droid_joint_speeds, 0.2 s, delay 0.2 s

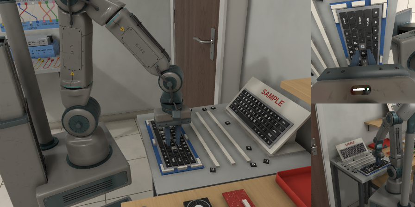R joints 21 2 -13 138 1 40 71, 314 -167 26, 0 0 -100, -97 26 0, 22. Torso joints 345. Base. Camera -25 -799 518, 37 82 -44, 90 -43 -5

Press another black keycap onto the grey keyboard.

[0.00, 0.03, 0.00, 0.02, 0.01, -0.05, -0.01, 0.93, 0.000, 0.000, 0.000, 0.00]
